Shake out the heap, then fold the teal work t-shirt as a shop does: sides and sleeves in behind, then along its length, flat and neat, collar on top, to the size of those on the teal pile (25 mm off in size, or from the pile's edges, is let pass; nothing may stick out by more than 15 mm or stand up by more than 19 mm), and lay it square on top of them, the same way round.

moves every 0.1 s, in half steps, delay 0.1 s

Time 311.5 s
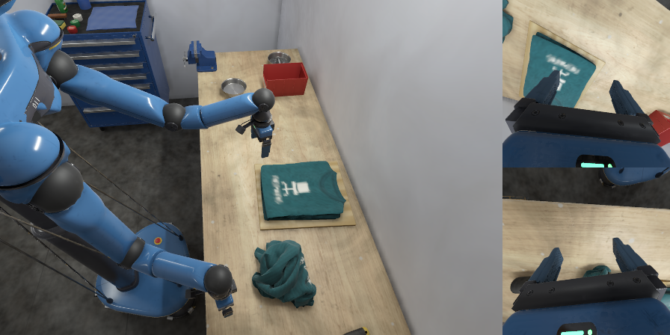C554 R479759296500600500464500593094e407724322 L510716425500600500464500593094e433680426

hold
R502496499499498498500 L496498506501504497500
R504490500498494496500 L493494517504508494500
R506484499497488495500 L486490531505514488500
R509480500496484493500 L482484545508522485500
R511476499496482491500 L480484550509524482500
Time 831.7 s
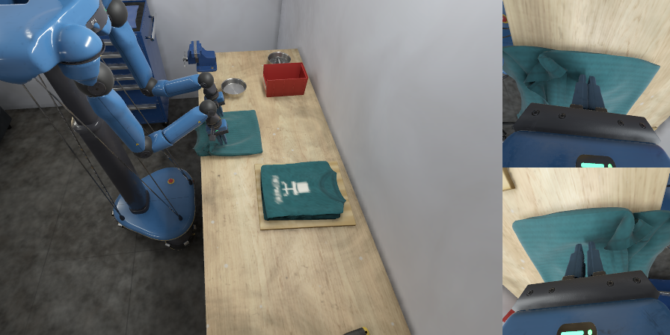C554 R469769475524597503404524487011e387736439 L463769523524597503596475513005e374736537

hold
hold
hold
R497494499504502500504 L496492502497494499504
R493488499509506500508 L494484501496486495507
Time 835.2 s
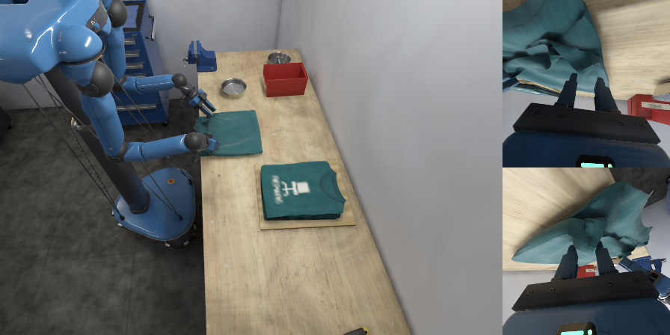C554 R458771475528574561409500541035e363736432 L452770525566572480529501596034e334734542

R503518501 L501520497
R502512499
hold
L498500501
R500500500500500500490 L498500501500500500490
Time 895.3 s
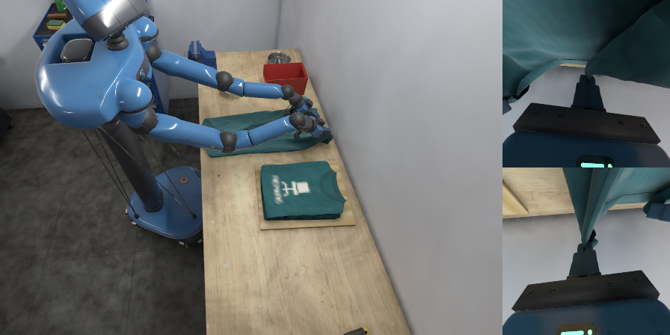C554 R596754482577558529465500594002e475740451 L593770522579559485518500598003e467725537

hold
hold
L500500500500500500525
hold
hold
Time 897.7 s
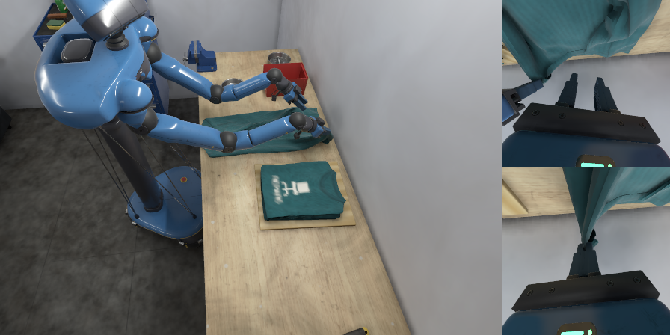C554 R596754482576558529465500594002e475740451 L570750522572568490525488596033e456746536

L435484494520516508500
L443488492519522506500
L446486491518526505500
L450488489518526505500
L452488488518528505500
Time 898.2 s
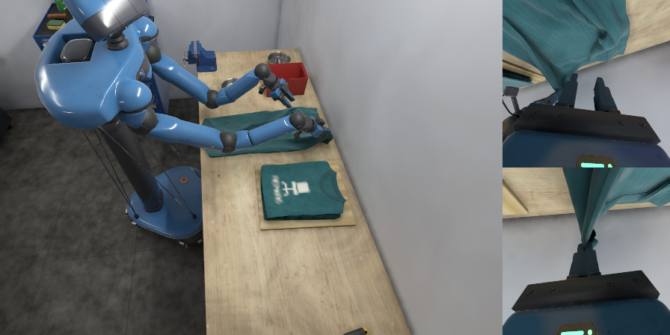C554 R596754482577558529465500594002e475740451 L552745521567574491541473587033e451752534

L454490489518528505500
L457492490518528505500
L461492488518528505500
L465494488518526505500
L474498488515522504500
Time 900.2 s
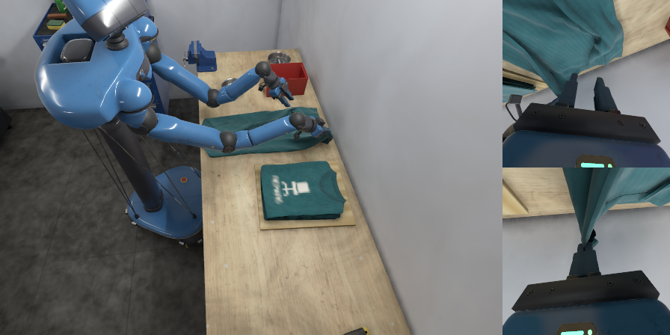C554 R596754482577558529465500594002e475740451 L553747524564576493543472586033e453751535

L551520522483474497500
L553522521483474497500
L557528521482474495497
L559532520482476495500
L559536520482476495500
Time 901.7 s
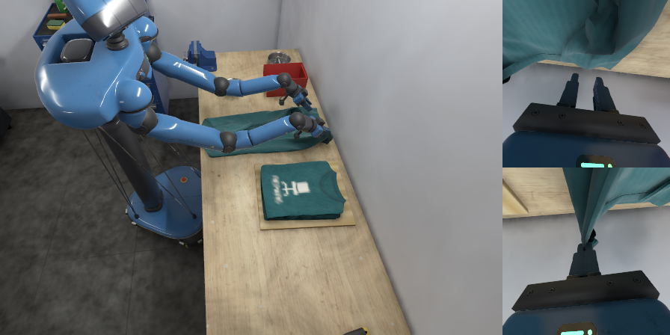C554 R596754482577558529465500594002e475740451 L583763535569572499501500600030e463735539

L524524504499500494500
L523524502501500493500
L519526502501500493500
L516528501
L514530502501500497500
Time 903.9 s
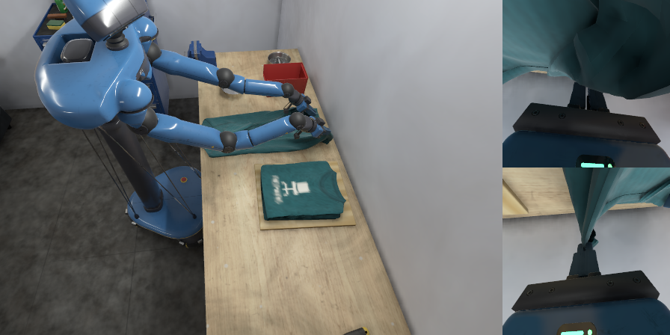C554 R596754482577558529465500594002e475740451 L591776535574567499501499600010e469722539

L500498500499500498495
L500498500499500498495
L500500500500500500500
L500498500
hold
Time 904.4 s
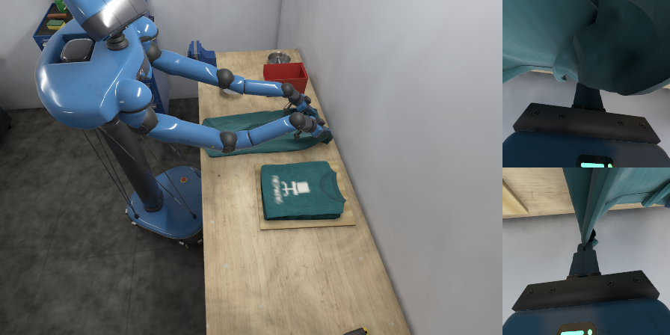C554 R596754482577558529465500594002e475740451 L591775535575567499501500600002e468723540

hold
hold
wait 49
L496486502
L493472504499502498500
R497496499 L488460508
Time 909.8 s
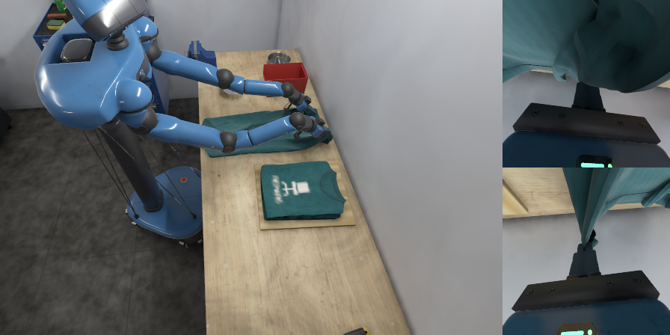C554 R596754482577558529465500594002e475740451 L591774535575567499501500600002e468725540

R496494500 L486450509500504496500
R493492499 L484446512500504496500
R492490497 L480448514500504496500
R490486494 L479448517500506496500
R486480489499498498500 L478450519500506496500
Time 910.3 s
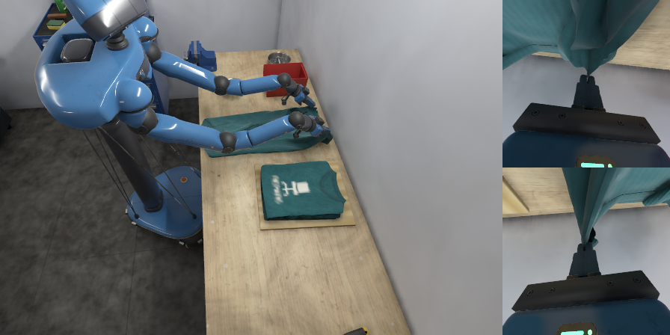C554 R595752482577558529465500594002e475741451 L587761538577564497505500600002e463736542

R482474486 L477450522498506496500
R479472484500498500500 L476452523498506496500
R477470480 L473454527500506496500
R476468478500498500500 L471458527500506496500
R476472478500496500500 L469462528500504496500
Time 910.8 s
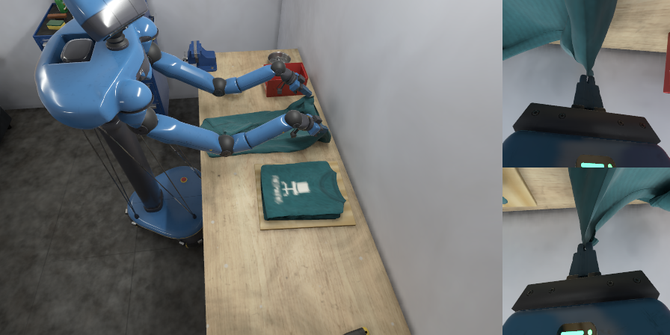C554 R590745478577557530463501593002e473745449 L580748545579561492510500599002e460742547

R476476478 L468466529500504496500
R475476476502496499500 L466468530498504496500
R473476473 L464472531499504498500
R473478471500496500500 L461474530499504498500
R470478470500496500500 L459478534499504498500
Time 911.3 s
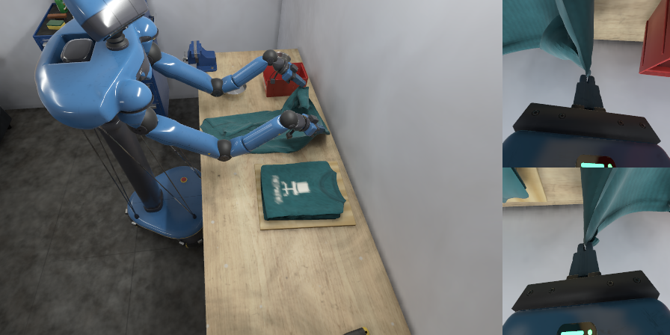C554 R583739471576556533461500592002e471748445 L571739553581558488514500599002e456747552

R469480468500496500500 L457480534499504498500
R469484468502496499500 L458482536501504497500
R471488468501496497500 L460486537501506497500
R472488469501494497500 L462488536498506496500
R476492474501494497500 L468492531499506498500
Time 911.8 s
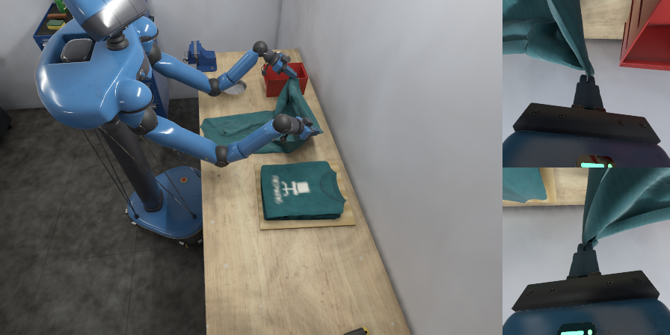C554 R575734462575555536457500590002e469752439 L559734562582556485518500598002e451752558

R482494482 L477494522499504498500
R491498491500498500500 L489496510
hold
L500500500
hold
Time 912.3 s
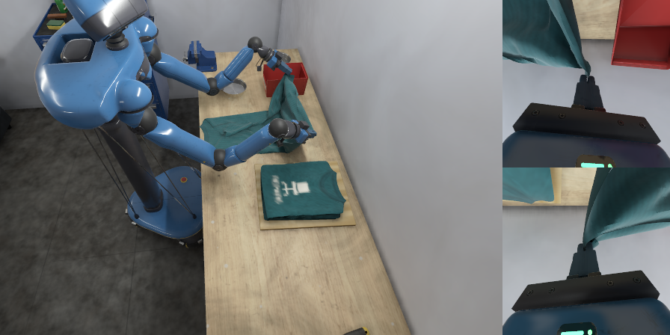C554 R571733458574555539454500589002e467753436 L554732567582554482521500598002e449754562

hold
hold
hold
hold
hold
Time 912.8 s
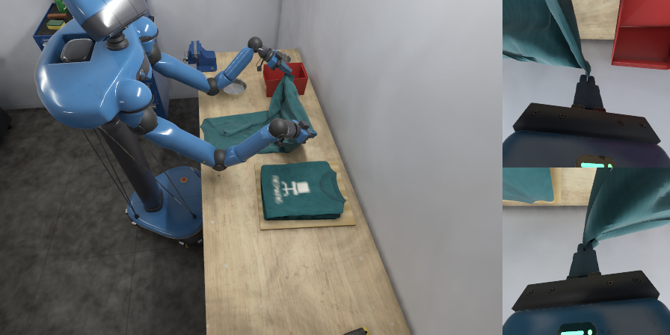C554 R571733458574555539454500589002e467753436 L554732567582554482521500598002e449754562

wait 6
R505500496 L503502505
R512502492 L510504511
R520502490 L516504514
R526504490 L521506516
R528506493 L524508513
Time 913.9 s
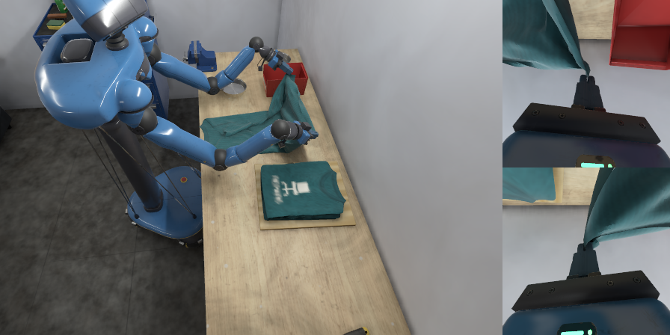C554 R574733457574555539454500589002e468752436 L556733569582554482521500598002e449753563

R527508496 L525508510
R528506498 L526508507
R527506500 L525506506502500499500
R528508502 L524508504
R528508502 L524508504
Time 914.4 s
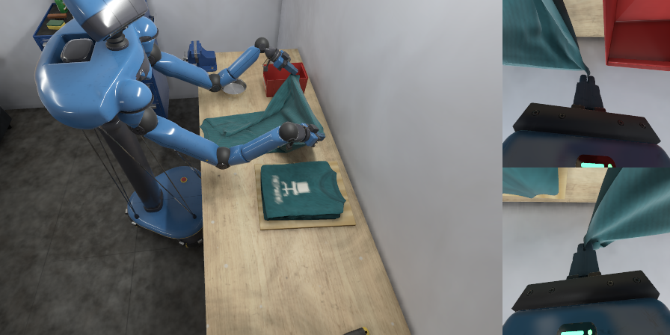C554 R582735456574555539454500589002e472748435 L564736572582554482521500598002e452749564

R523506502 L521506503500500500500
R514504502 L514504502
R507502501 L505502502
L501498502
hold
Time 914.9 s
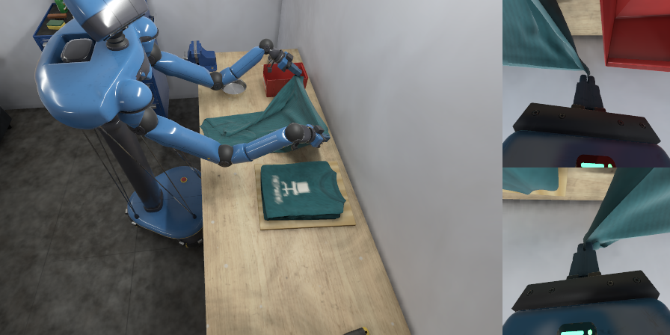C554 R587738457574555539454500589002e474745436 L569738573582555482522500598002e454746564

hold
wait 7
R502500504 L505500496
R507500510500502500500 L511500490
R513502518 L517502485501498502500
R516504523500502500500 L523504482501496502500
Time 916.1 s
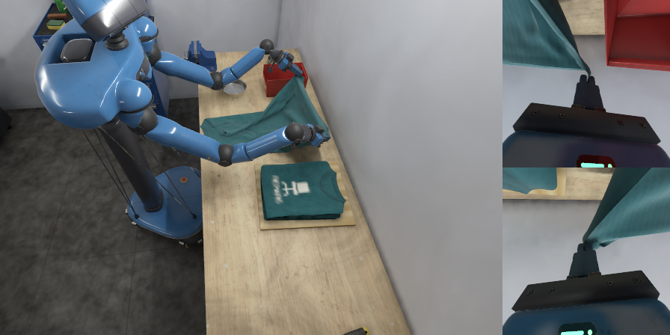C554 R588738458575554538454500589002e474744436 L570738572582555482521500598002e455745564

R515506526501504502500 L523506480501496502500
R515506526499504503500 L523506478
R513506527498504501500 L520506477500496500500
R510506526498504501500 L517508476501496502500
R509510527500504500500 L516508474501496502500
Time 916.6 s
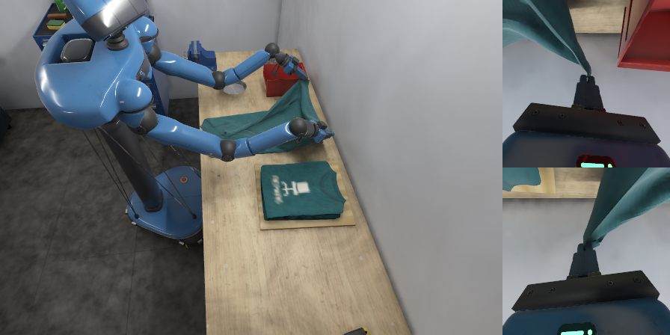C554 R593740466575556535457500590002e476741442 L577740565582556485518500598002e458741559

R510510529500504500500 L517508476501496502500
R508512530499504503500 L516510474500496500500
R508512530499504503500 L515510475500496500500
R504514527500504500500 L513514476499496503500
R504514527500504500500 L513514476500496500500
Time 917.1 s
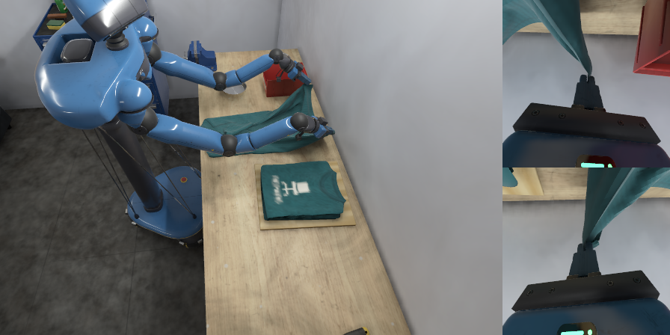C554 R595743473575557533460500592002e477739446 L581743559581557488515500599002e460740555

R503518525500504500500 L510516475500496500500
R502520523500504500500 L508516476500496500500
R502522523500504500500 L507518479500496500500
R502522521 L506520481
R499520516500502500500 L506516484500498500500
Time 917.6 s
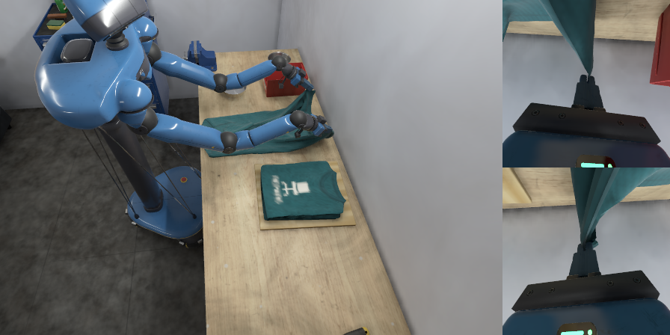C554 R596748480576557530464500593002e476739450 L584747553581557491511500599002e461739551

R499514512 L503512488
R499506507500502500500
L499500498
hold
hold
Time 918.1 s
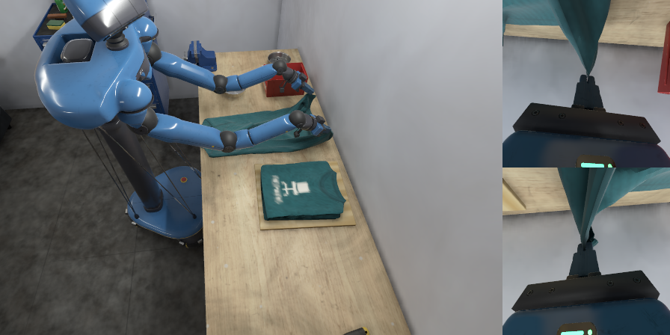C554 R596751483577557529465500594002e475740452 L585750550581558492510500600002e461740549

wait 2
L501500493
L504504485
L504508476
L506510471501498502500
L507512470
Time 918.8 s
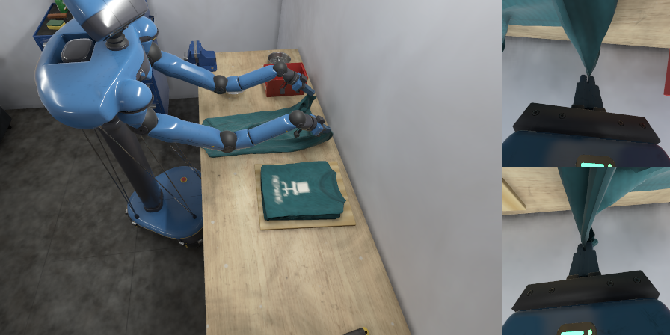C554 R596751483577557529465500594002e475740452 L586751547581557492510500600002e461739548

L506512471499500503500
L506514471
L507516472501502502500
L505518473
L504520471
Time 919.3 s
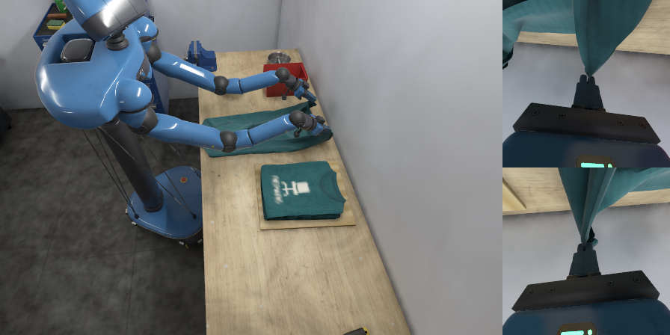C554 R596751483577557529465500594002e475740452 L588755539580559492510500600002e462737544

L504522471501502502500
L506520475
L504520476498502501500
L504522476
L504524476500502500500
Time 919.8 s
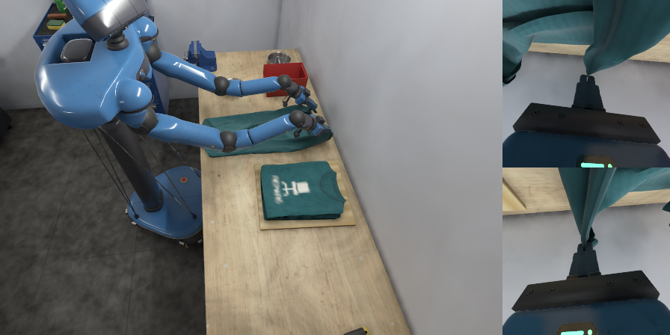C554 R596751483577557529465500594002e475740452 L589762531579560491512500599002e463735540

L504524476
L504524476500504500500
L505522478
L503518483
L501514488500502500500
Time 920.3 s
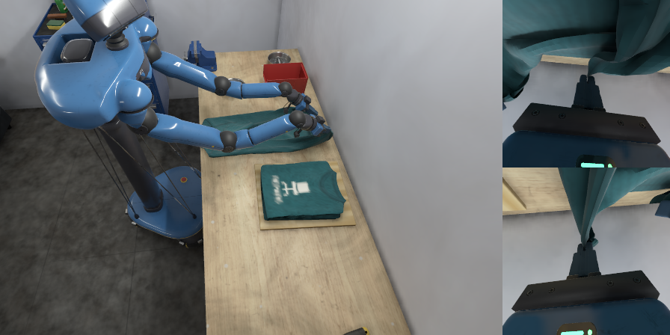C554 R596751483577557529465500594002e475740452 L591768525579560489514500599002e464733538

hold
L499502498
hold
L500498500
hold
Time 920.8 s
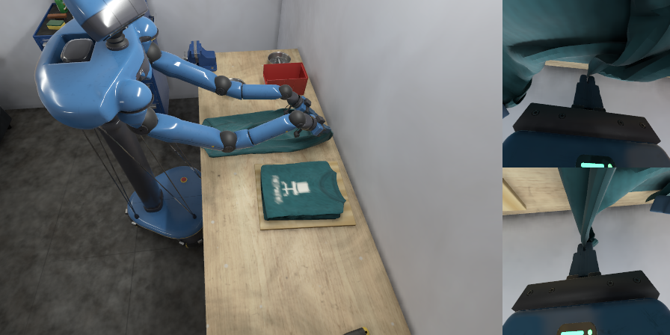C554 R596751483577557529465500594002e475740452 L591770523579560488515500599002e465732537

hold
R500498500 L500492504
R502496499 L499484507499498498500
R504496498501502497500 L501476511501496497500
R506496499 L503476512501498497500
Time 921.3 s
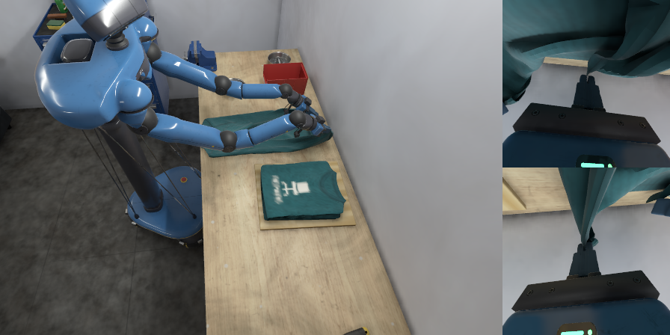C554 R596751483577557529465500594002e476740452 L591768524579560489514500599002e465732537

R509496500501504497500 L507476510500498496500
R512496501501504497500 L507482510
R514498502500502496500 L508486507499498498500
R516498501500504496500 L509492505498496496500
R519500502501506497500 L512498501499498494500
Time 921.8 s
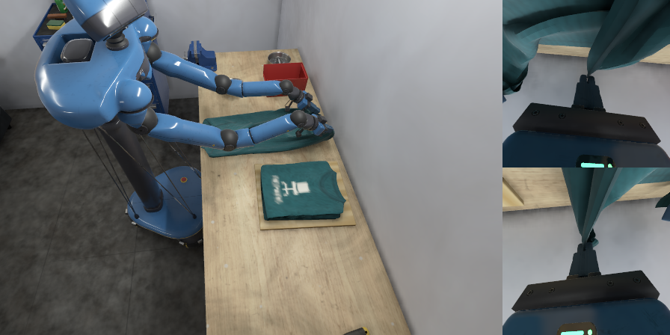C554 R599751483579555527467500594002e477738452 L593763527581558490512500599002e465731538

R521500501501506497500 L514500497499500494500
R514500502501504497500 L510504497
R505504502 L504508494501500497500
R500504504 L499514489
R497504504 L498518487
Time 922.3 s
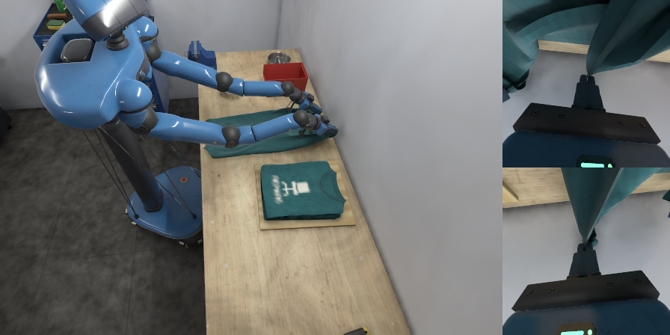C554 R603752483581553525471500596002e478734453 L596764527584554491511500599002e467727538

R497504504 L500516491
R499502503 L499514494
R499502503
hold
hold
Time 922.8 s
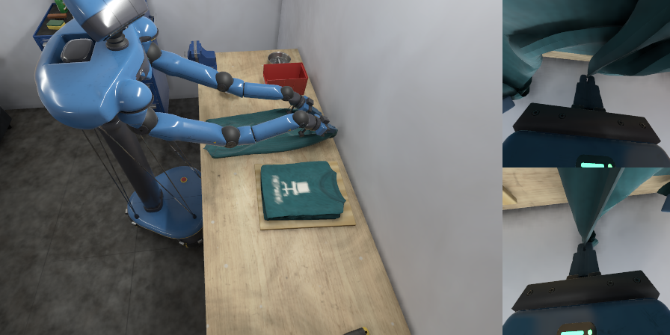C554 R603752484581553525471500596002e478734454 L596768524584554491511500599002e467725536

hold
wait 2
R492498497 L496502497499500503500
R483498497499498503500 L491506495500500504500
R480500496498496505500 L488508495500500504500
R483498497498496505500 L489508496500500504500
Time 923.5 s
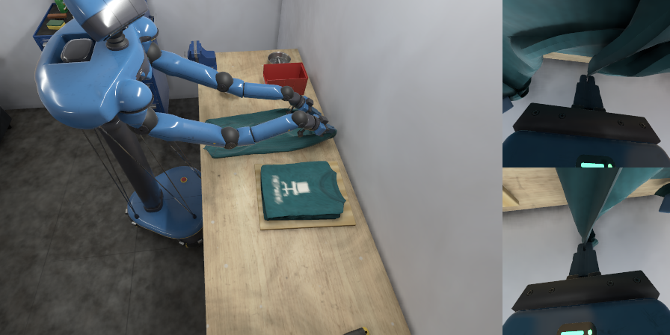C554 R601753484580554525470500595002e477737453 L594769524582556491511500599002e467727536

R488498499 L493504499
L497500499
hold
hold
hold
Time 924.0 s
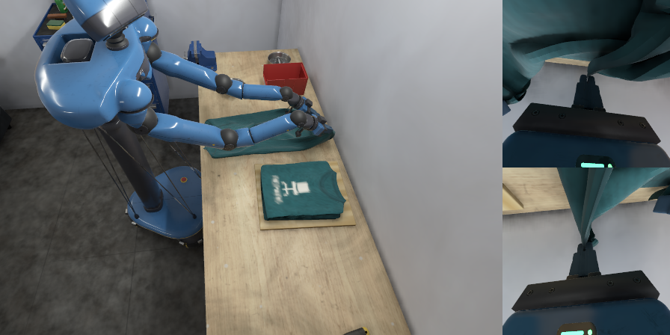C554 R599752484579556526469500595002e476738453 L593770523582557491511500599002e466729536

hold
L498498501500500500526
hold
hold
hold
hold
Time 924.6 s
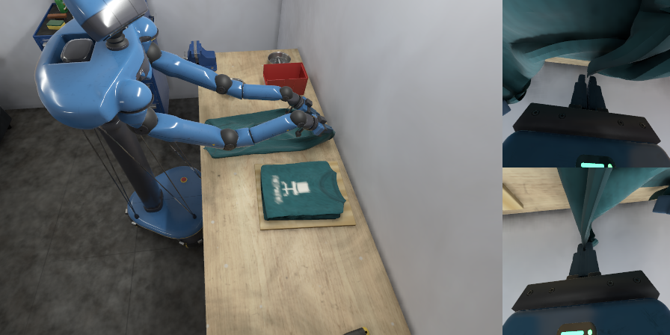C554 R599752484579556526469500595002e476738453 L593770524582557491511500599015e466729536

hold
hold
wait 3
L494486501500502500500
L485468501501504502504
L475452503500504504500
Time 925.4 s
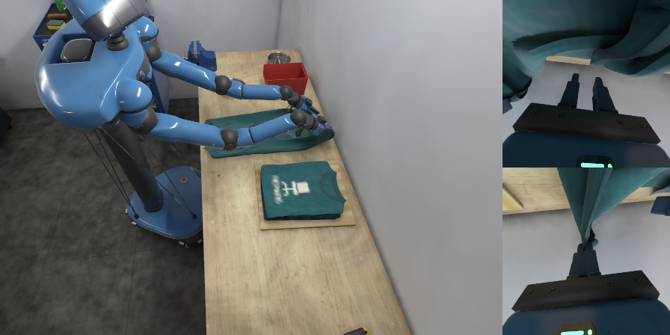C554 R599753484579556526469500595002e476738453 L592768524581558490512500599028e465731536

L465442506501506506510
L458442509502508508500
L457448512505510511507
L455458513514512511500
L452468510523514506506
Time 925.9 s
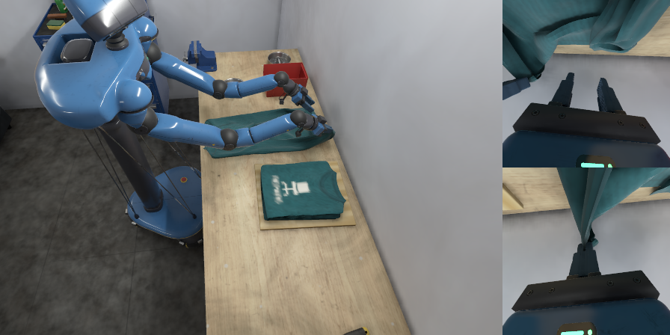C554 R599752484579556526469500595002e476738453 L582753526576564487519498598045e461739538

L449476509528514507500
L449476509528514507506
L450480511528514507500
L450482511528514507507
L452484510529514508500
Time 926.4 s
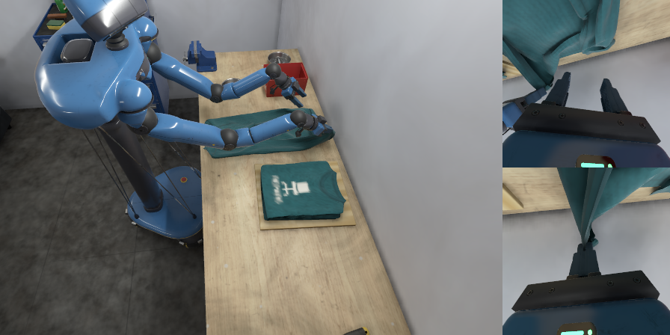C554 R599752484579556526469500595002e476738453 L568747529571570494533475591063e457745538

L455484508528514507505
L460486509525518506500
L463488507523520506505
L465486506521522506500
L466488503518524505504
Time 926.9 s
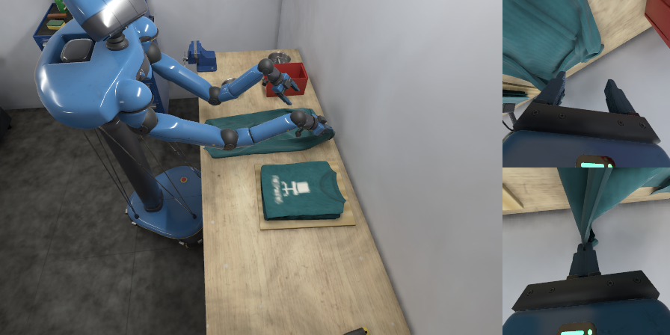C554 R599752484579556526469500595002e476738453 L555743531566575500550456574074e455749537

L469488504518526505500
L469488504518526505505
L469488504518524505500
L471490505518524505504
L473490504518526505500
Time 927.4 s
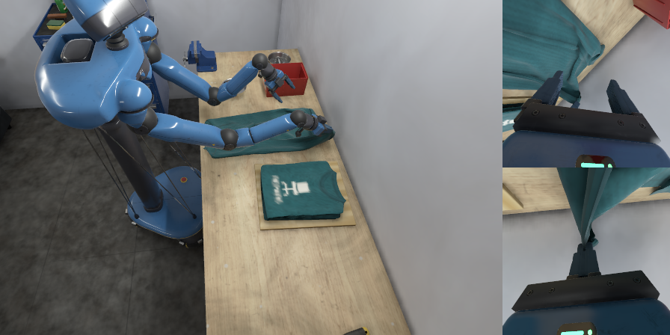C554 R599752484579556526469500595002e476738453 L547740532563578497566448554087e454750538

L475492503518526505505
L475492503518524505500
L477494502518524505500
L483496502515520504500
L489498501510514502500
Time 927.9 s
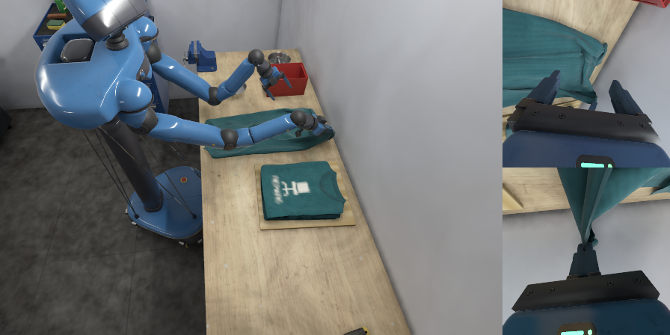C554 R599752484579556526469500595002e476738453 L541738533559581496578444527092e453750539

hold
hold
hold
R501500506
R503502514500498500500
R502502523
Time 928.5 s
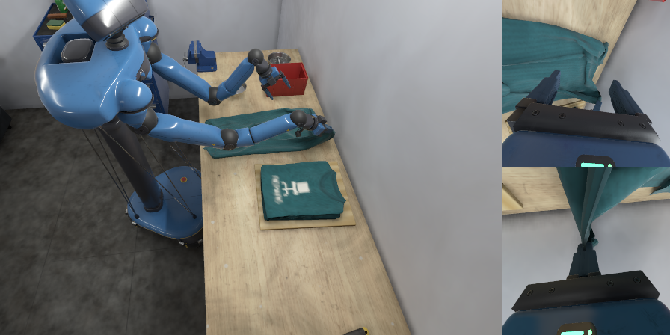C554 R599753484579556526469500595002e476738453 L540738533558581496580444522092e453751539

R503506530500498500500
R502506532
R503506530500498500500
R501510529
R501512529502498499500
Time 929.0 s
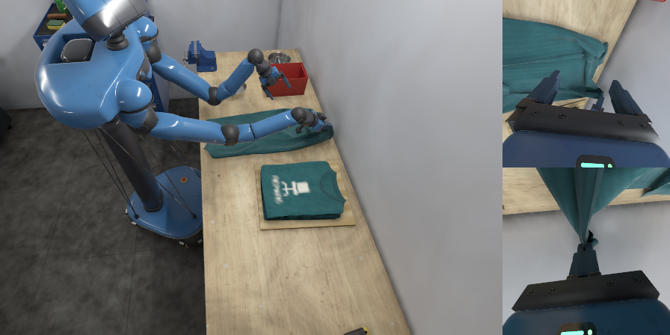C554 R600754492578556528467500594002e477734457 L540738533558581496580444522092e453751539

R501514529
R502516526500498500500
R500518527
R500518527
R499518525
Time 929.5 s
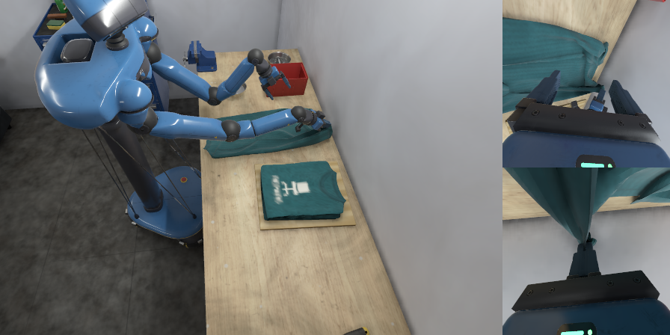C554 R600759499578556529465500594002e478731460 L540738533558581496580444522092e453751539

R498518523500498500500
R498520523
R498520523
R498522523500498500500
R500522522
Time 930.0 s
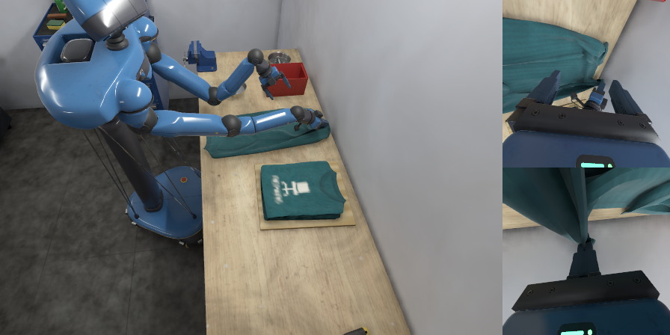C554 R600764506577556530464500593002e479727464 L540738533558581496580444522092e453751539

R500516518
R496512511e512436510
R495506504
hold
hold
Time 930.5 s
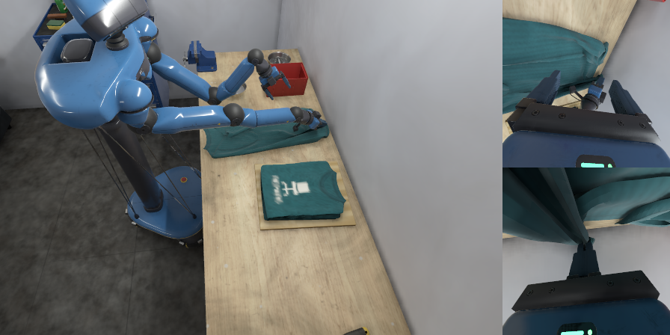C554 R600769510577556531463500593002e482714467 L540738533558581496580444522092e453751539

hold
hold
R500500500500500500528e495528498
R498500501e487554495
Re488538497
hold
